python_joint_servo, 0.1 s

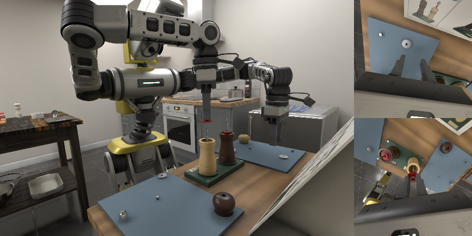R joints 117 11 -103 89 -64 85 27, 417 7 191, 1 0 -100, 72 -69 1, 17. L joints 102 48 -108 91 -82 82 53, 485 258 76, -1 0 -100, 20 -98 0, 40. Torso joints 384. Base. Camera 792 -356 284, -81 56 -19, 58 81 -5
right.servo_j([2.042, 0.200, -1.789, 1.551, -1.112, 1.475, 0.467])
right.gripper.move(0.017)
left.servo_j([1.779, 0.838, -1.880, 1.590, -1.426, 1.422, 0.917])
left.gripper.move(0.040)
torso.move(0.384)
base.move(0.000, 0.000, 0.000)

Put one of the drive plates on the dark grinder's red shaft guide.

right.servo_j([2.047, 0.204, -1.796, 1.550, -1.102, 1.466, 0.457])
right.gripper.move(0.011)
left.servo_j([1.733, 0.851, -1.894, 1.512, -1.448, 1.382, 0.831])
torso.move(0.383)
